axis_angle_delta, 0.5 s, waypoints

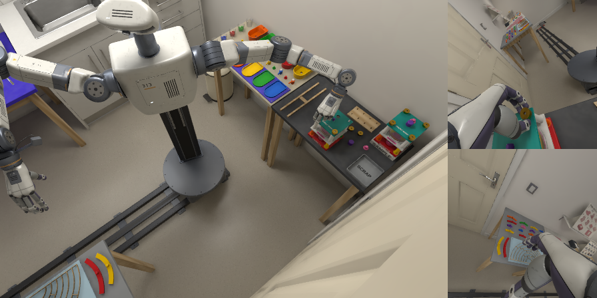R 391 -488 404, 0 0 -100, 100 0 0, 96, tips 15 -12 123, 21 106 124, 4 106 125, -13 107 122, -28 104 102. L 300 656 163, 0 -1 -100, -54 84 -1, 17, tips 15 -30 124, 24 -63 126, 7 -60 125, -10 -41 57, -22 -42 51. Base. Camera 891 60 1276, -46 9 -88, 30 95 -6

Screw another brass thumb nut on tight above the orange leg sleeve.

right position: -0.1 0.0 0.1; rotation: -0.23 -0.97 -0.09 0.1
left position: -0.2 0.0 0.0; rotation: 0.02 0.05 1.00 7.7; gripper: 2.3; thumb: 0.0 0.4 0.0; index: 0.0 -0.4 0.0; middle: 0.0 -0.4 0.0; ring: 0.0 -0.1 -0.1; little: 0.0 0.0 0.0
base: 0.0 0.0 0.0
